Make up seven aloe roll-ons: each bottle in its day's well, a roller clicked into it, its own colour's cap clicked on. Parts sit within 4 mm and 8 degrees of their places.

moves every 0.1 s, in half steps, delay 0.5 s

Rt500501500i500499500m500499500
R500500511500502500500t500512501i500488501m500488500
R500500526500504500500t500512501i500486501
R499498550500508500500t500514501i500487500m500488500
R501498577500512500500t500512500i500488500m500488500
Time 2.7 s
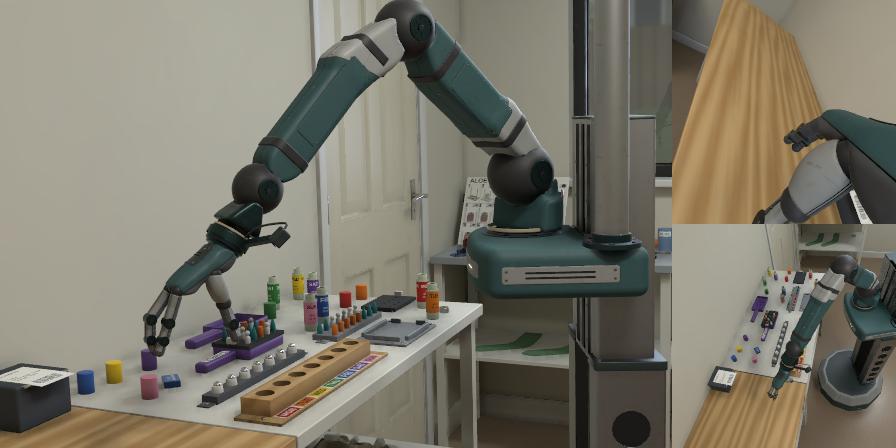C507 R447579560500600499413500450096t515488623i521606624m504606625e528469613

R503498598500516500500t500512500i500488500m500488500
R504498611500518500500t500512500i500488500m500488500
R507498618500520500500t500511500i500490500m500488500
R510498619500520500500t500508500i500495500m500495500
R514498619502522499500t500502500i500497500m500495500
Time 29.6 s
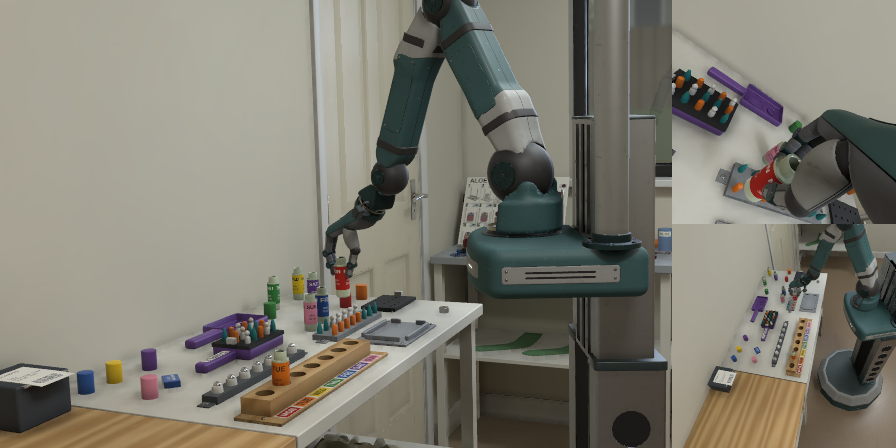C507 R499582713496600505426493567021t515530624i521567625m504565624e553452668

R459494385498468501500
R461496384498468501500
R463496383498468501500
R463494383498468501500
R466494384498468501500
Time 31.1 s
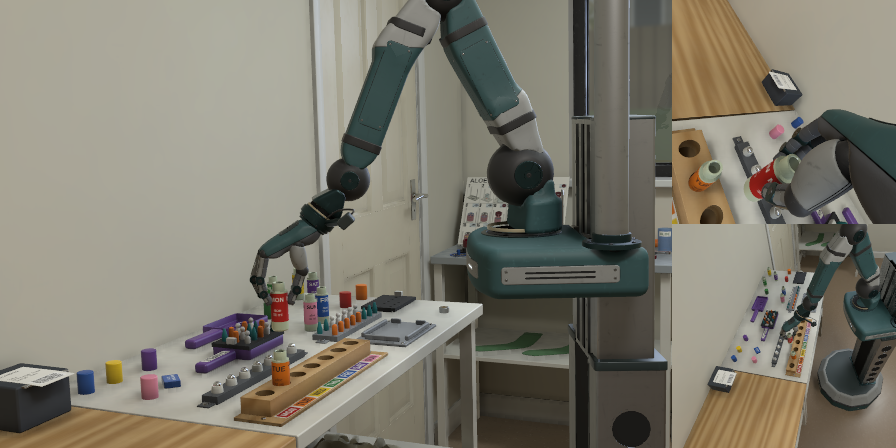C507 R471579630493600500401493491021t516530624i521567625m504565625e546451640

R499562487500498500500
R500550496
R501532497
R500516500
hold
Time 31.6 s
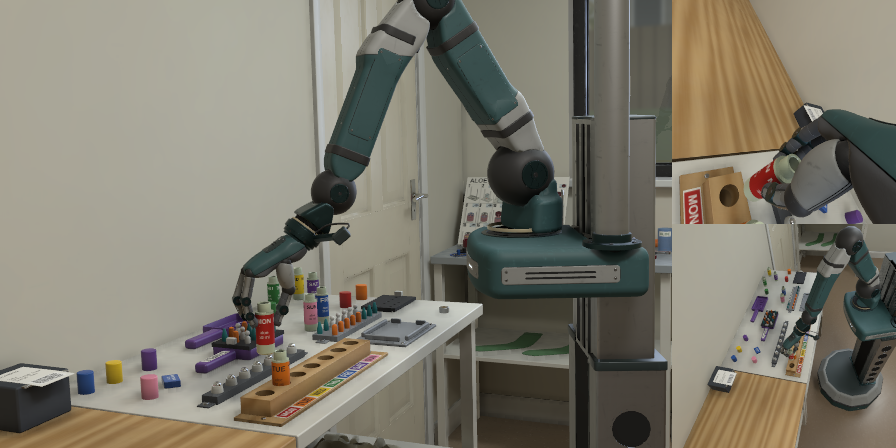C507 R467584607493600498404493473021t516530624i521567625m504565625e538456631

hold
hold
R499510503
R497524503
R497538503
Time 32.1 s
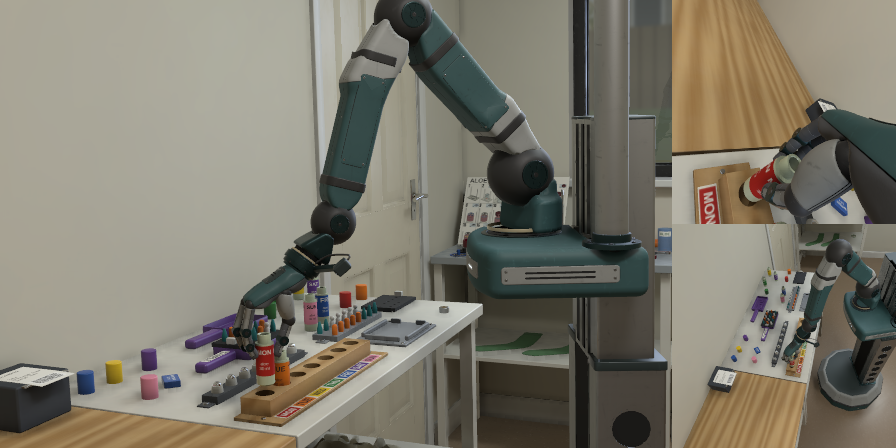C507 R467595606493600498404493472021t516530624i521567625m504565625e528463628

R498542501
R500536500
R500524500
hold
hold
hold
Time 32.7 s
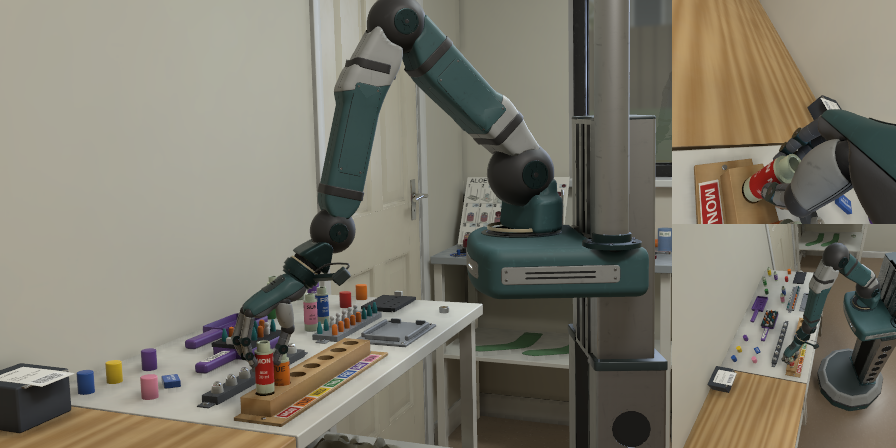C507 R466600606493600498404493472021t516530624i521567625m504565625e525466627

hold
Rt502519494i500485496m500495499
Rt500507499i500495499m500498500
Rt500499500i500501500m500501500
Rt500497500i499503500m500503500
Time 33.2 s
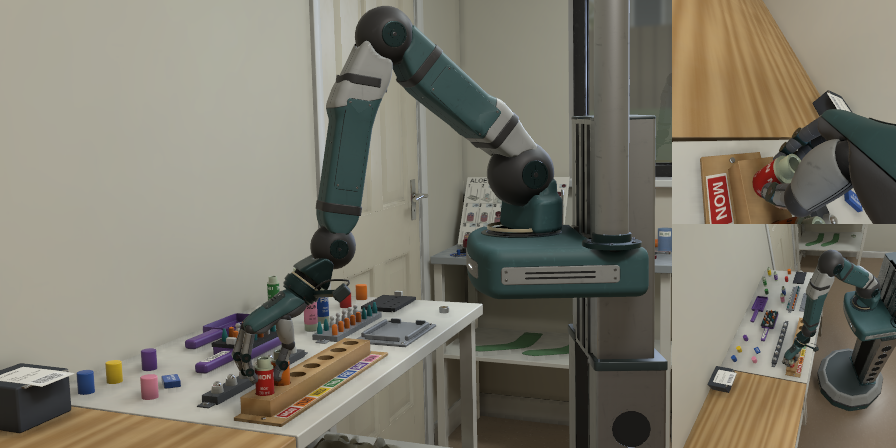C507 R466605606493600498404493472021t516530624i521567625m504565625e521470626

Rt500496500i499505500m500505500
Rt500493500i500507500m500507500
Ri500503500
Rm500502500
R500496500t500502500i500495500m500497500
R500484500t500509499i500495499m500498500
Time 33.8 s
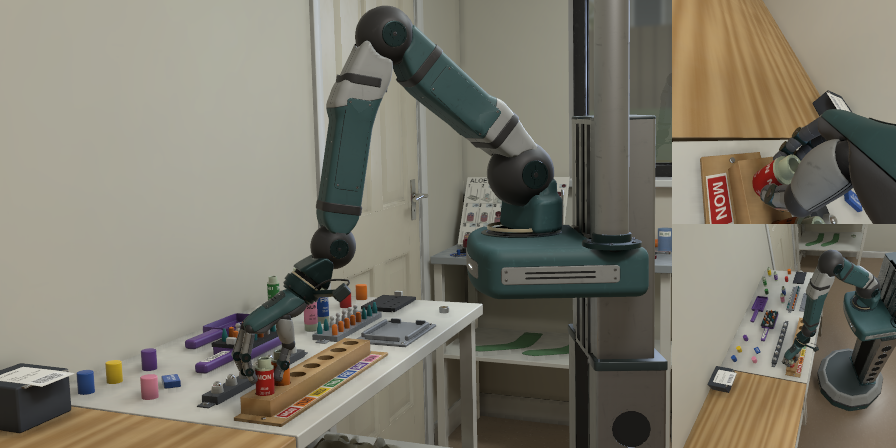C507 R466605606493600498404493472026t516527624i521569626m504567625e521470626

R500470500t500503500i500497500m500498500
R499452503499502498500t500509498i500494499m500497499
R492440507t500498500i500500501m500499500
R475450523501506497500i500501500
R456474540500512496500
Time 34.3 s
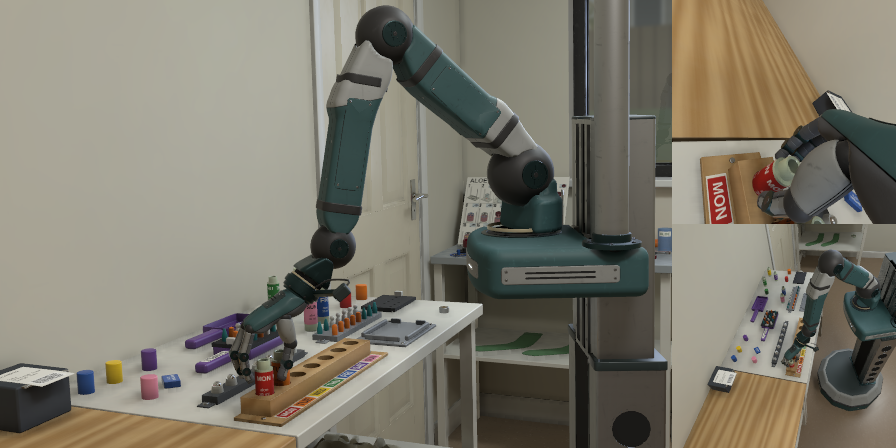C507 R466605606493600498404493472036t515521624i521573626m504572625e521470626

R436500554501516493500
R425520565501518493500t500499501
R424536568501518493500
R431546563500516496500
R454558545501510497500
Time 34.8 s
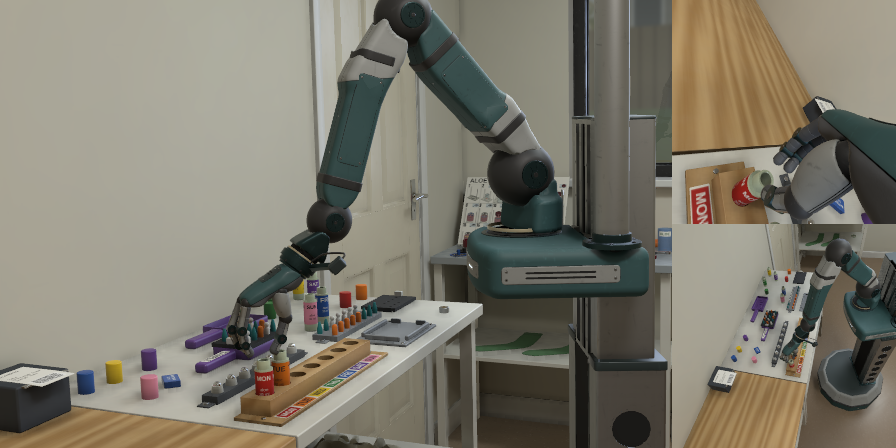C507 R465594607494600498404494473026t515527623i521568625m504569625e529462629

R476564525
R492558512501502502500
R498544505
R501532502
R500524500
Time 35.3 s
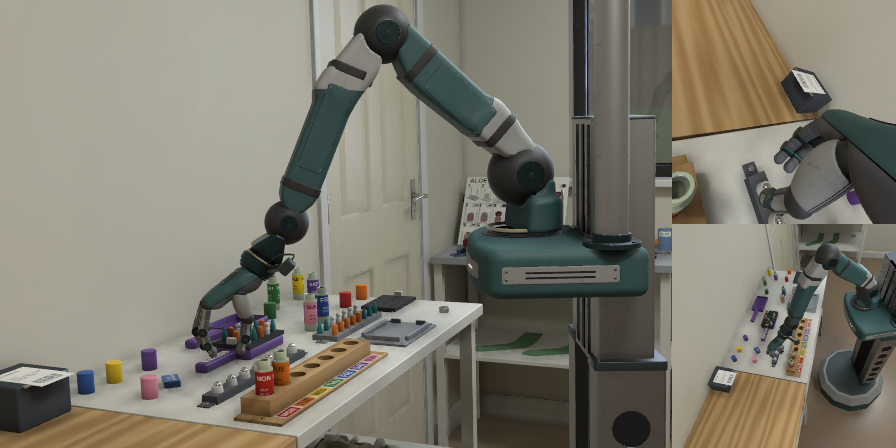C507 R447599623500600499401500489031t515524625i521570625m504570625e519470636

R500514500
hold
hold
Rt500506500i500495500m500494500
R500502500i500490500m500490500
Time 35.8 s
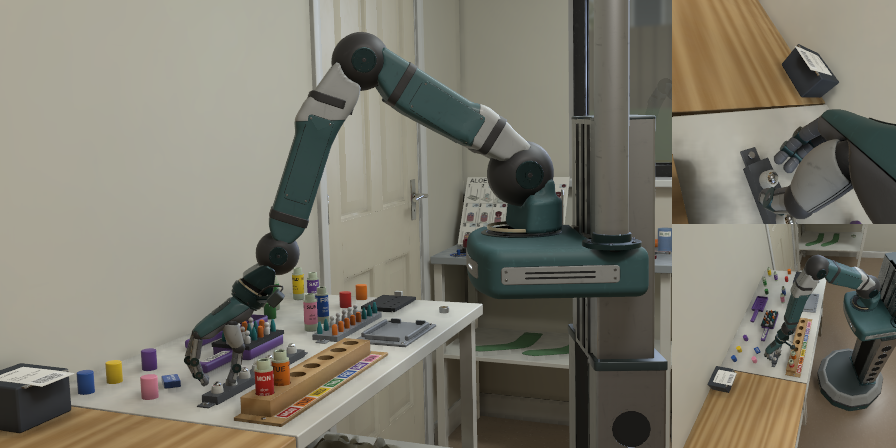C507 R444612626500600500400500491031t515524625i521570625m504570625e510480636

Rt500506500i500496500m500495500
Rt500505500i500495500m500495500
Rt500501500i500499500m500499500
Rt500507498i500494499m500497499
Rt501517494i500488496m500494498
hold
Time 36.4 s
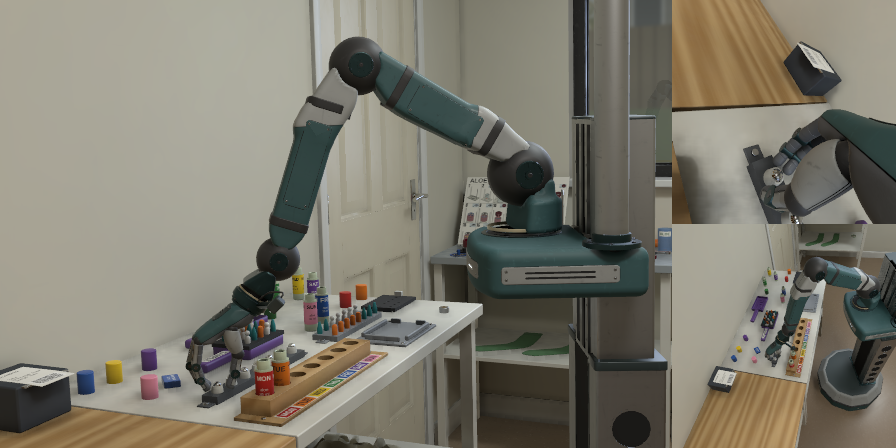C507 R444614626500600500400500491025t515527625i521567625m504567625e509481636

R501498502t502513496
R501486502502498499500t502515495i499489496m501496498
R500472500i498488496
R500448500500500500500t502514495i498489496
R504430498t502513495i499490496
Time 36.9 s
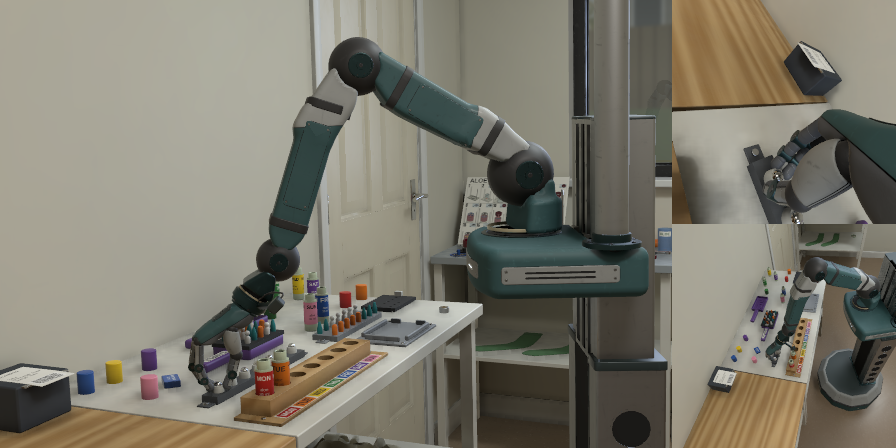C507 R444614626500600500400500491011t515533624i521561625m504559625e509481636

R513420488501498502500t502512496
R529424475501494502500m500497499
R547436457501488502500t502516495i499489496m500496498
R562450446501486502500t502519493i499486495m500495498
R568462440499484503500t502522491i499484494m500494497
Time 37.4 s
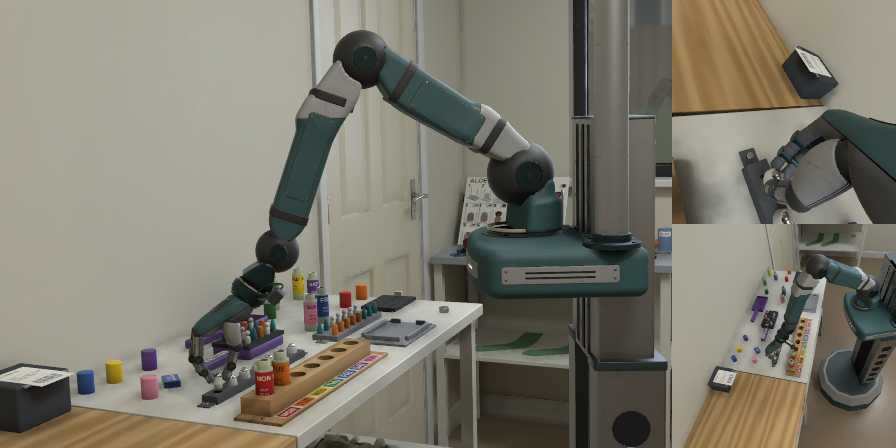C507 R444609626500600500400500490010t515534624i521560625m504559624e512477637

R566474440498484501500t503524490i499483493m500493497
R558488446500486500500
R545500458499488498500t503522491m501493497
R529510471499492498500t502518493i498485494m501494497
R515514483t502512496i498490496m501497498
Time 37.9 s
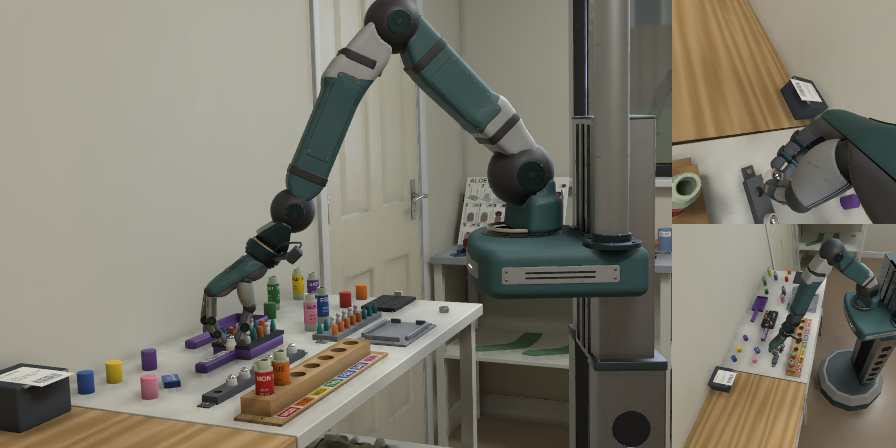C507 R453591619498600500401498483010t516534624i521560625m504558624e526463634

Rt502510497i498490497m501497499
R501504497i498491497
Rm500497499
hold
R500502500
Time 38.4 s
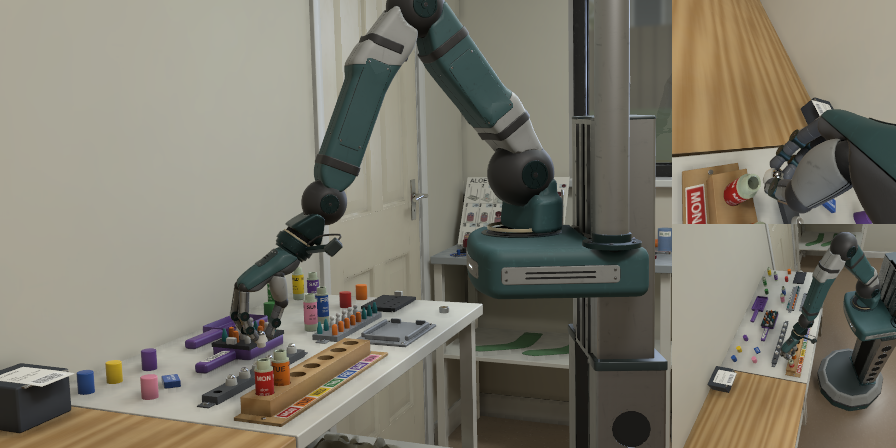C507 R466588607497600500404498472009t515535623i523560625m504558624e534459630

R497510499t501513496i499490496
R497520497
R497524497
R499524498t501514495i500489496
R500522500499500503500t501515495i500488496m501496498
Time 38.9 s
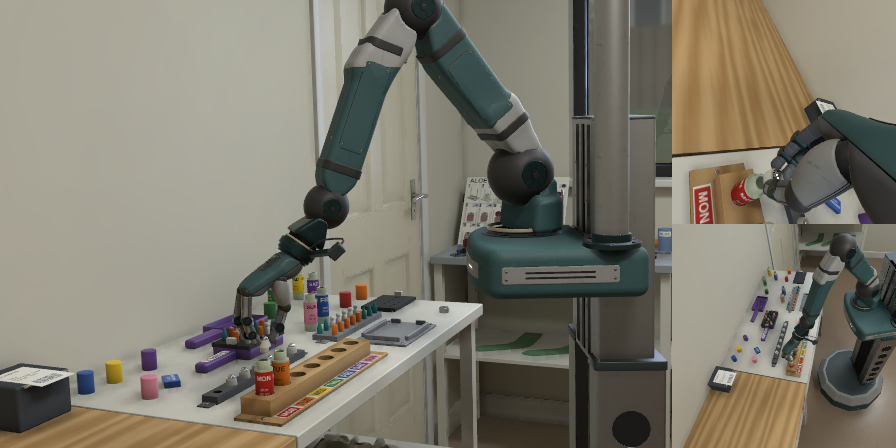C507 R467590606498600500404498472010t516534624i521560625m504558624e533459630

R501520502
R503522501500500500500t502517494i499487495
R500528500t502522492i498484494m500494498
R500528500t502526489i498483493m500493497
Rt503528488i499482493
